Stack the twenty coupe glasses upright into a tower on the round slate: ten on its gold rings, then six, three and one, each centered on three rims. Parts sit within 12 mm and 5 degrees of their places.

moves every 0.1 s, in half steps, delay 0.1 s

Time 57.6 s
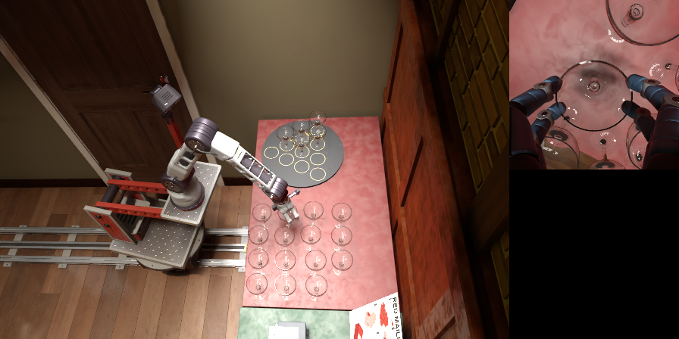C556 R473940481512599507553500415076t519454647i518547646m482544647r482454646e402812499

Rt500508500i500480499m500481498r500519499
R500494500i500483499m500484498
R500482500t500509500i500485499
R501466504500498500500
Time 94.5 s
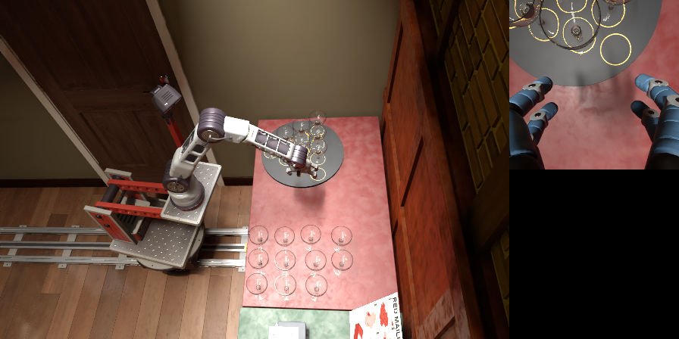C556 R494926525508595531597500475098t518443647i518557647m482556647r482443646e410816512

R505498391491528505500
R507500390491528505500
R506504388491528505500
R507508390491528505500
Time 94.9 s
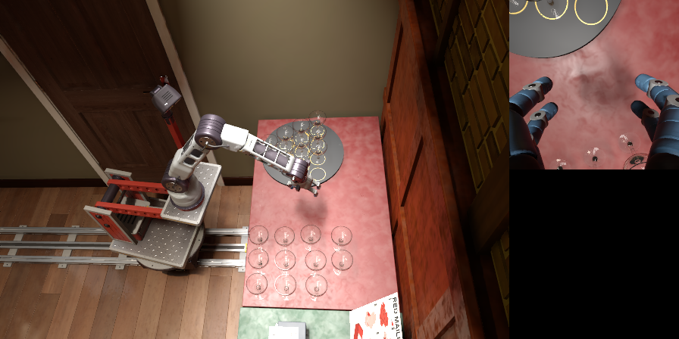C556 R495925502511597524590501456098t518443647i518557647m482556647r482443646e410816505

R507510390491526505500
R507512390491526505500
R505514391491524505500
R507514393492522503500
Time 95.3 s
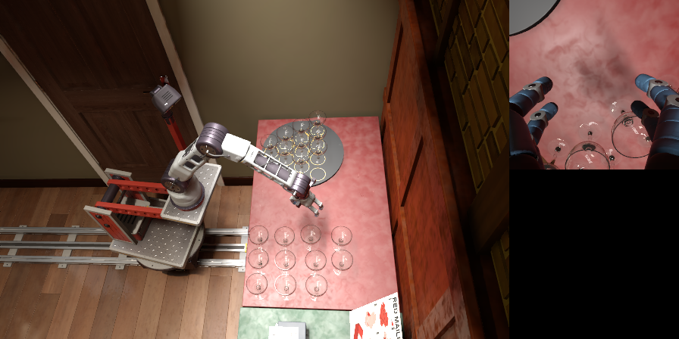C556 R496927480511598516580501440098t518443647i518557647m482556647r482443646e412819496

R506514398494520505500
R506512411495514504500
R505510429497510502500
R503504452
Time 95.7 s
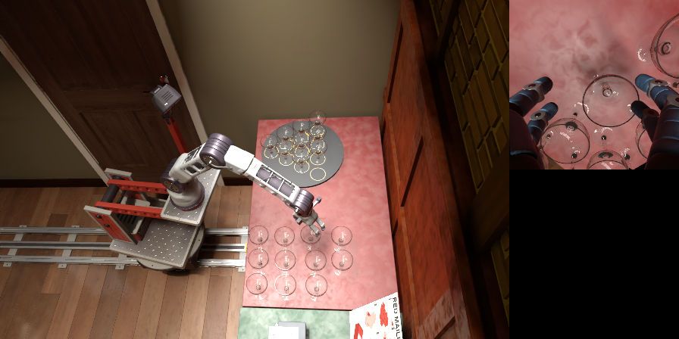C556 R497930459510599511571501430098t518443647i518557647m482556647r482443646e415825487

R502504470
hold
hold
hold
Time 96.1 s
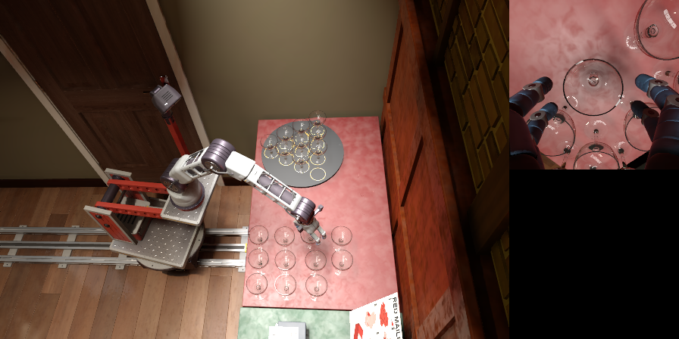C556 R498931452510599510570500428098t518443647i518557647m482556647r482443646e416827484

hold
R498514501t500502500i500499500m500498500r500503500
R498528501t500505500i500496500m500494500r500506500
R498536501t500509500i500492500m500491500r500509500
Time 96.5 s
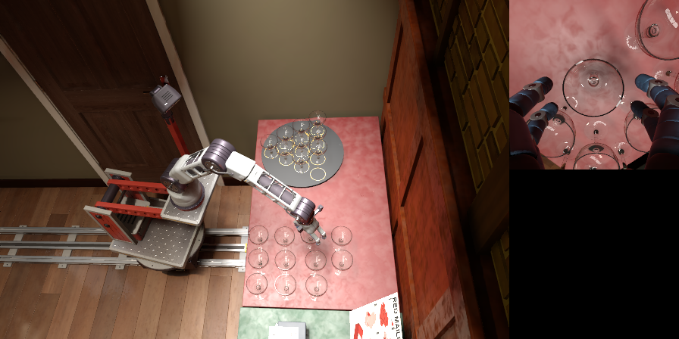C556 R498932452510599510570500428097t518444647i518557647m482556646r482444646e417827484

R498534501t500510500i500489500m500489500r500511500
R500526500t500508500i500489500m500489500r500511500
R500520500t500506500i500490500m500495500r500506500
Rt500495500i500500499m500499500r500501500
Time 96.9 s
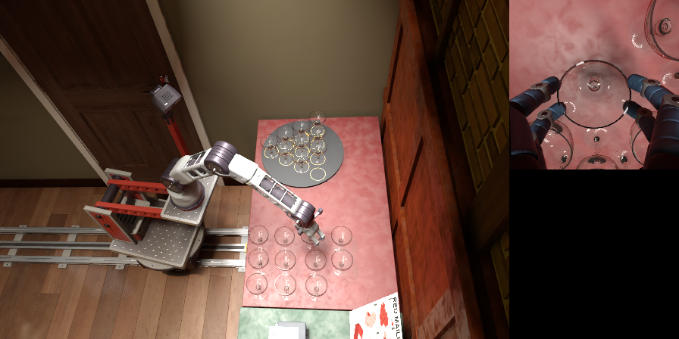C556 R498938452510599510570500428078t518453647i518546647m482546646r482454646e419829483

Rt500499500i500495500m500493500r500508500
Rt500505500i500488499m500486499r500514499
Rt500510500i500482499m500481498r500519498
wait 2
R500490500
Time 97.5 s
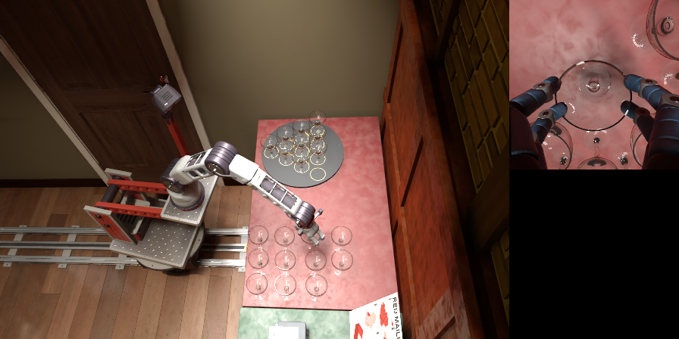C556 R497939452510599510570500428074t518453647i518543647m482543646r482456646e419830483

R501476502
R502456509500498500500
R505446522500492500500
R510454554500482500500
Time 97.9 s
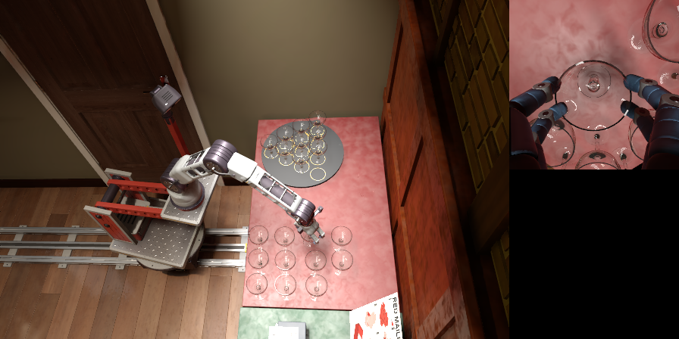C556 R498935453510599510570500429074t518453647i518543647m482542646r482456646e418828484

R516474584500472500500
R517488602500464500500
R517494599500462500500
R515498593500462500500
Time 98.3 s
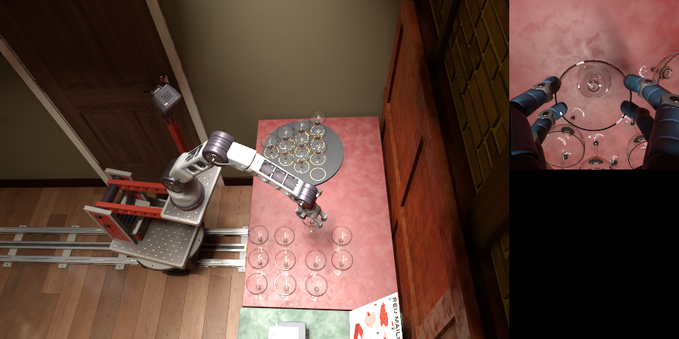C556 R500929470508599511583500445074t518453647i518543647m482542646r482456646e417825491

R514500588500462500500
R514500586502462499500
R515502583503462500500
R515500580501462502500
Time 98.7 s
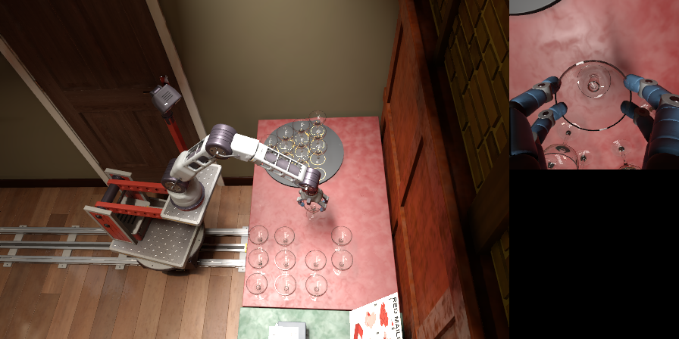C556 R503929486505599513594500465074t518453647i518543647m482542646r482456646e419824499

R515500580500462500500
R515502583500462500500
R515502583502462499500
R515502583502462499500
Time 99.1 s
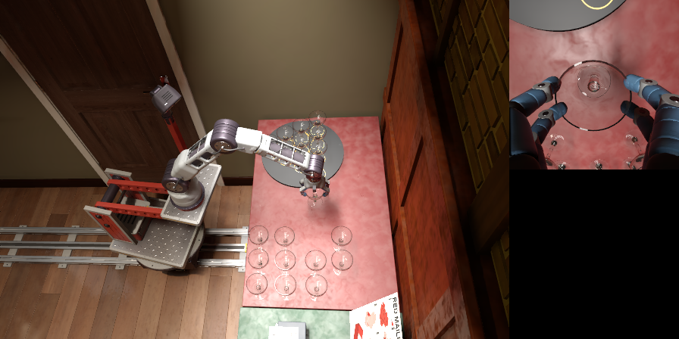C556 R506929504501599513600500495074t518453647i518543647m482542646r482456646e422825506

R513500584502462499500
R515502590501464502500
R518500593500464500500
R516502597500464500500
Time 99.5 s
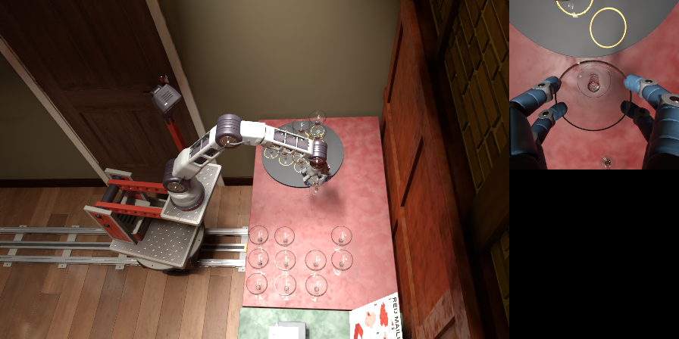C556 R509930519498599514598500518074t518453647i518543647m482542646r482456646e425828514

R516500597500464500500
R516504587500472500500
R512506570502482499500
R507510541502492499500
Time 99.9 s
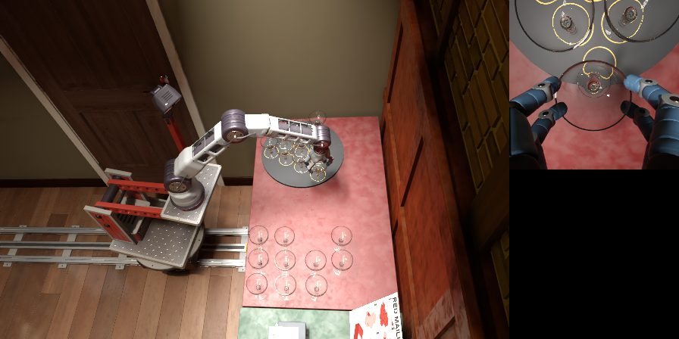C556 R512930540494599512591500542074t518453647i518543647m482542646r482456646e429832524

R504516518
R501510504
hold
hold
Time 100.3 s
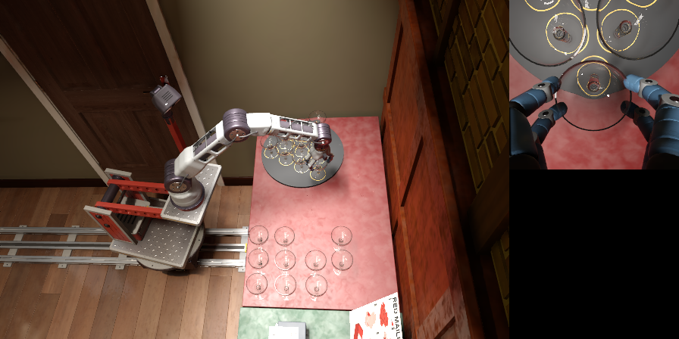C556 R513933544494599513590500544074t518453647i518543647m482542646r482456646e431834526

hold
R498510501
R498518504
R498520504
R500512503
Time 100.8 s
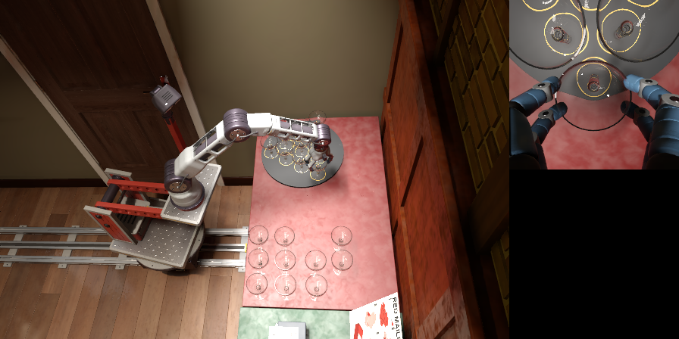C556 R513935545494599513590500544074t518453647i518543647m482542646r482456646e431834527

hold
R500502500
R500500500
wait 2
R500502500t500504500i500493500m500492500r500509500
Rt500501500i500500501m500500501r500500501
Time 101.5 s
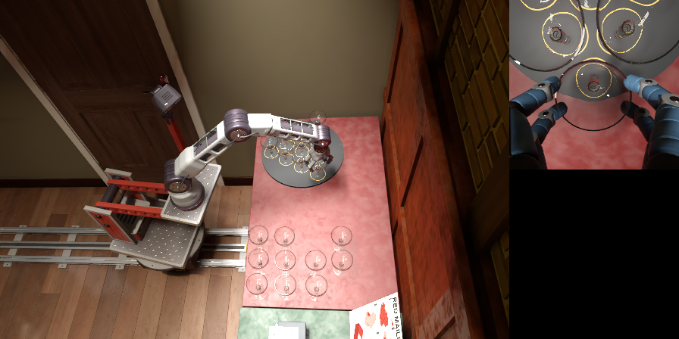C556 R513936545494599513590500544074t518453647i518543647m482542646r482456646e431835527

Rt500499500i500501500m500501500r500499500
Rt500499500
Rt500499500i500500499m500500499r500499499
Rt500499500i500501500m500501500r500499500
Rt500495500i500505500m500505500r500495500
Rt500491500i500511500m500512500r500491500
Rt500489500i500513500m500514500r500489500
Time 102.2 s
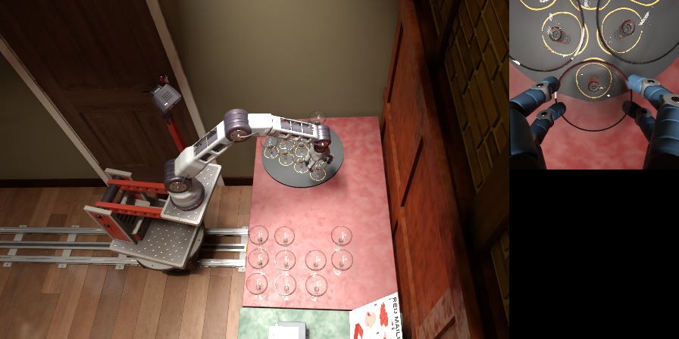C556 R513937545494599513590500544079t518451647i518546647m482545646r482454646e432835527

R500498500t500489500i500512500m500513500r500488500
R500488500t500492500i500509500m500509500r500490500
R500474497t500496500
R503456485500502500500t500500499m500503500
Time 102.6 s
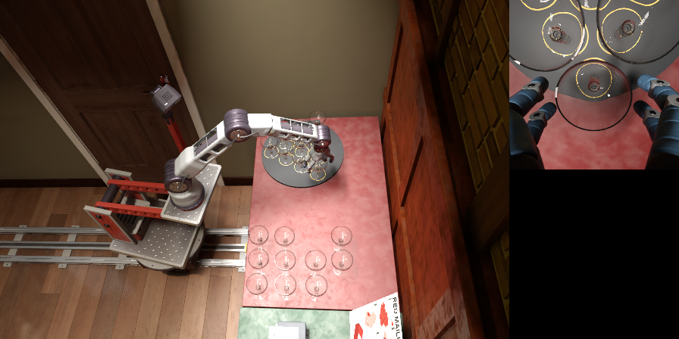C556 R513936545494599513590500544108t518436647i518561647m482561647r482440647e431835527

R508450465501508502500t500501500
R514458430504520502500
R517476402505530503500
R520486387508536504500
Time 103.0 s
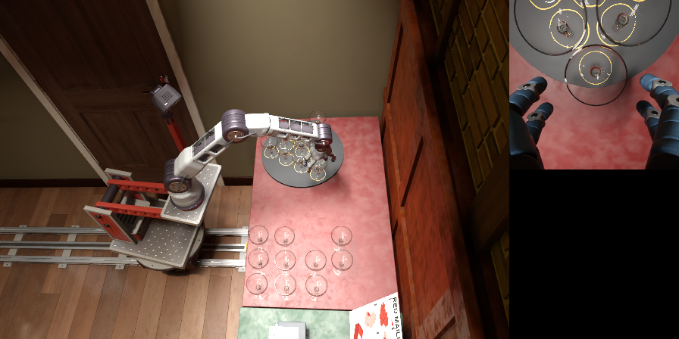C556 R514927538495599514592500538111t518436647i518563647m482564647r482437646e430832523

R520490390508538504500
R519492393508540501500
R518494397507540499500
R517498399507540499500
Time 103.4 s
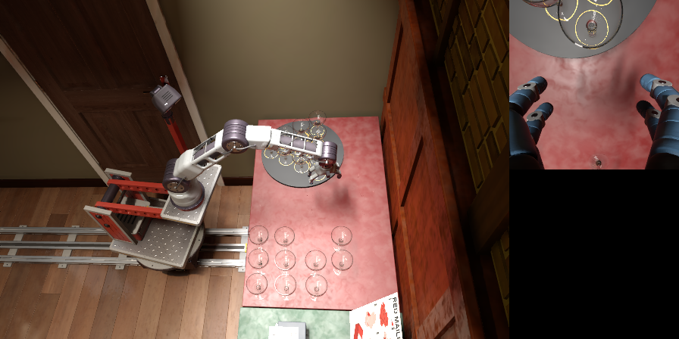C556 R518925516497598521599500513111t518436647i518563647m482564647r482437646e431834511

R517500402508538501500
R517504405507538499500
R518504404509540498500
R517506402508540497500
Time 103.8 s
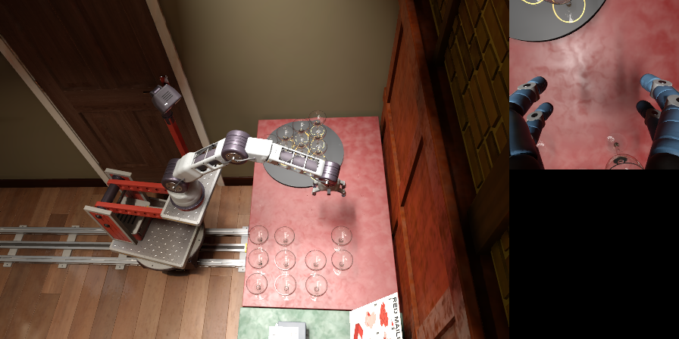C556 R522924496504596526599500486111t518436647i518563647m482564647r482437646e431837499

R517512399508540497500
R517512399508540497500
R518516394508540497500
R520516390506536495500
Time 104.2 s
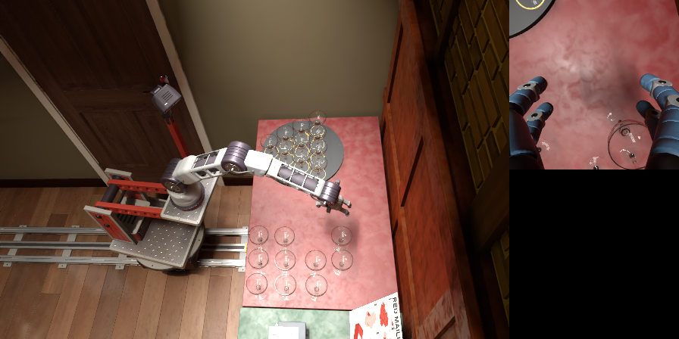C556 R525926477513595530591500459111t518436647i518563647m482564647r482437646e432841488

R518516394505532496500
R516514408503526498500
R513510426503518498500
R510506451500510497500
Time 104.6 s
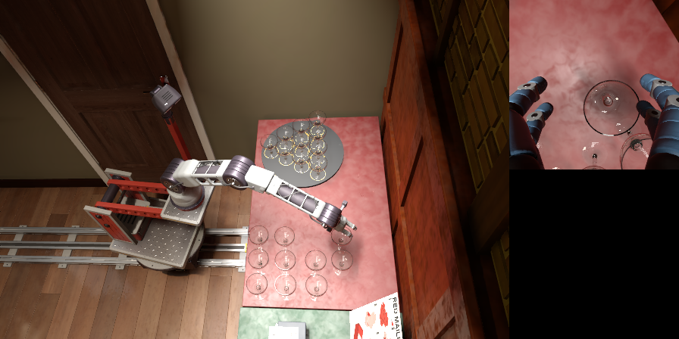C556 R529929456522593529579501439111t518436647i518563647m482564647r482437646e433849477

R505504471
R503500488
R501502494
hold
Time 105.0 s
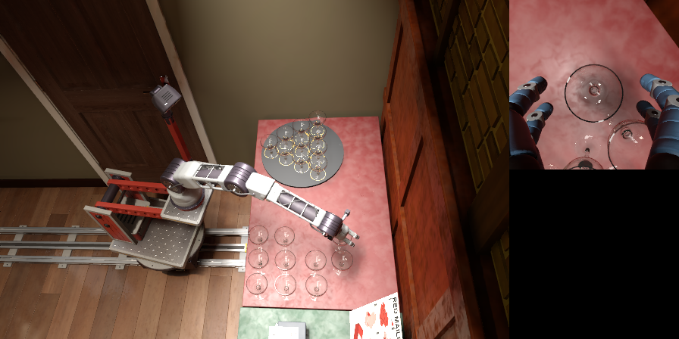C556 R530930448524593529577500436111t518436647i518563647m482564647r482437646e434853474

hold
R500502500t500501500r500501500
R498516501t500504500i500497500m500496500r500504500
R498532501t500508500i500494500m500493500r500508500
R498542501t500510500i500491500m500490500r500510500
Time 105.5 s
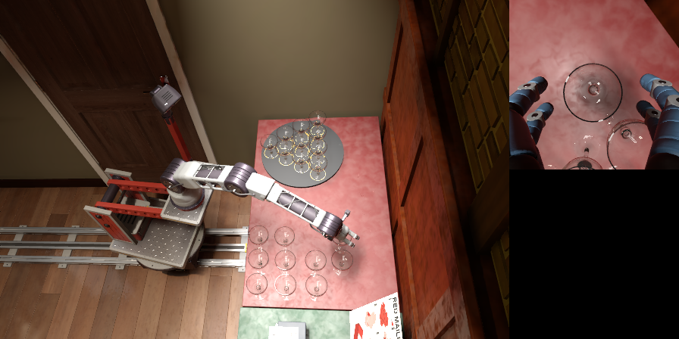C556 R530931448524593528577500436109t518437647i518563647m482563647r482438646e434854473

R498542501t500509500i500489500m500489500r500511500
R498534501t500507500i500489500m500489500r500512500
R500524500t500505500i500489500m500488500r500512500
R500512500t500505500i500489500m500489500r500505500
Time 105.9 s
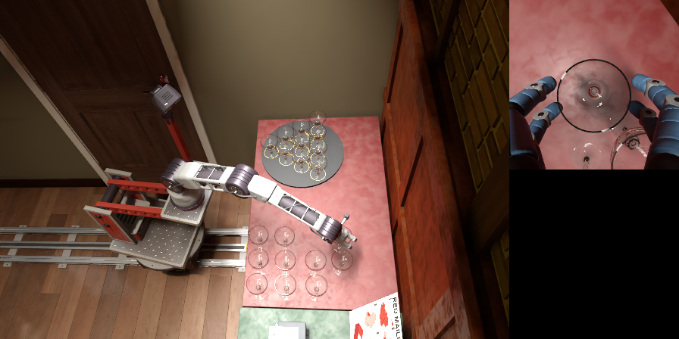C556 R530939448524593529577500436087t518448647i518551647m482551647r482450646e435856473

Rt500506500i500496500m500495500r500505500
Rt500507500i500501500m500496500r500504500
Rt500499500i500496500m500496500r500505500
Rt500502500i500487499m500488499r500511499
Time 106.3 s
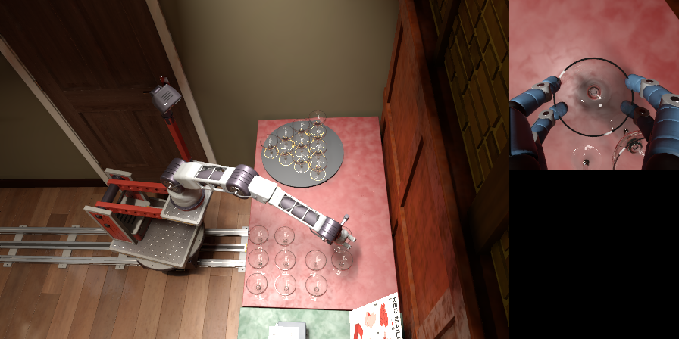C556 R530940448524593529577500436076t518453647i518546647m482543647r482457646e435856473

Rt500507500i500479497m500481497r500517498
Rt500510500i500481498r500518498
R500494500i500483498m500484498
R500482500
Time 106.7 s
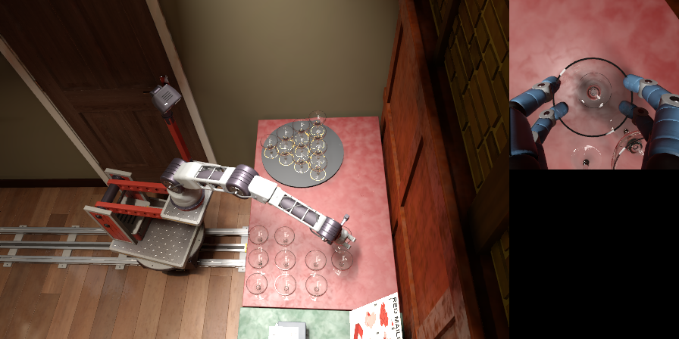C556 R530941448524593528577500436074t518452647i518543646m482540646r482457646e435856473

R501460502
R501438502500498500500
R498424520500496500500
R493424552500494500500
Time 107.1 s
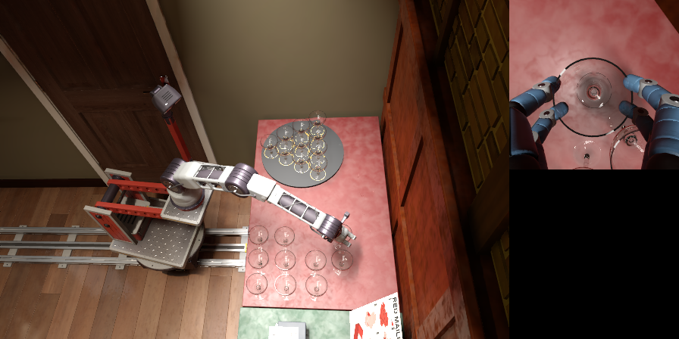C556 R530936449524593528577500436074t518452647i518543646m482540646r482457646e434854474

R489434586500492500500
R488446601500490500500
R486458608501490502500
R484464612501490502500
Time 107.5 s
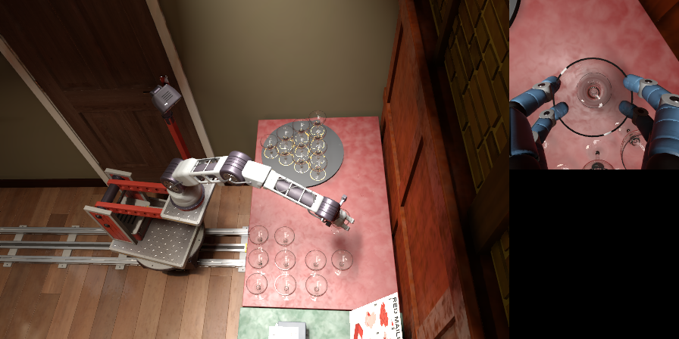C556 R528921463523593530580499440074t518452647i518543646m482540646r482457646e430842482

R484468615500490500500
R484470615500488500500
R486472614500488500500
R486472614501488502500
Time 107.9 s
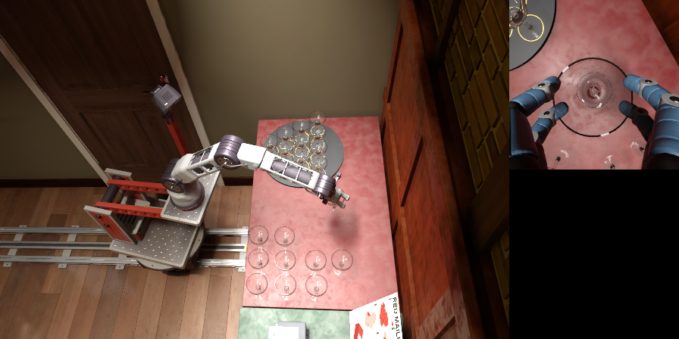C556 R526915483521593531584499445074t518452647i518543646m482540646r482457646e426832494

R486470614501488502500
R486472614501486502500
R484472615502486499500
R484470615502488499500
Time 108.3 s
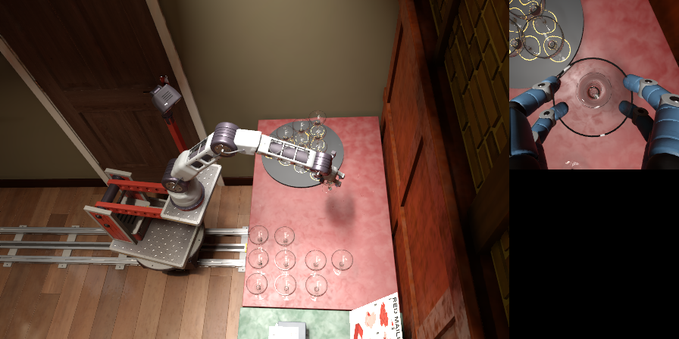C556 R522909509517593533589500454074t518452647i518543646m482540646r482457646e422826504

R486470614500488500500
R486472614500486500500
R484474615500486500500
R484476615501488502500
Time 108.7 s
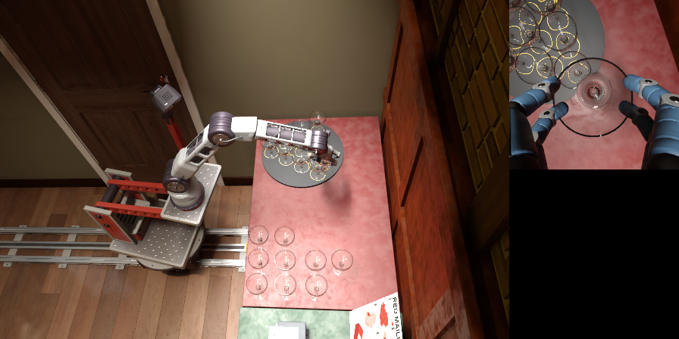C556 R519903532515593534592500462074t518452647i518543646m482540646r482457646e419822515

R485482616501488502500
R485490616500488500500
R485496616500488500500
R485502616502488499500
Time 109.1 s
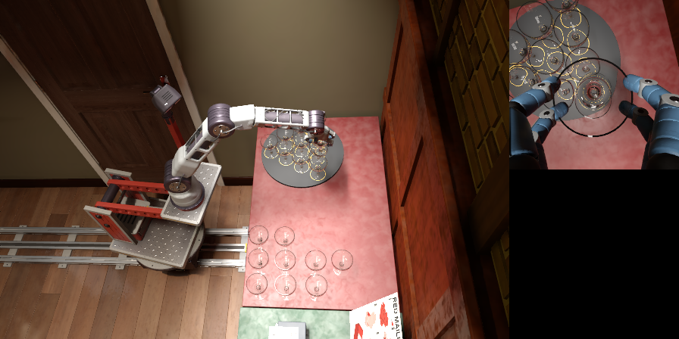C556 R516900553511593535595500469074t518452647i518543646m482540646r482457646e418821524

R485508616503490500500
R482510616502490499500
R484514615500490500500
R484514615500490500500
